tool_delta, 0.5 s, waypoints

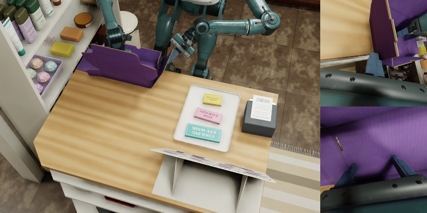R -231 1217 1069, 0 100 -2, 95 0 -32, 89. L -12 1181 1084, -68 64 -34, -69 -42 59, 0. Base. Camera 2051, -4 82 58, 100 4 0

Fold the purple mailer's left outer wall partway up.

R502499520500501498502 L496496502500503502500 B500500500
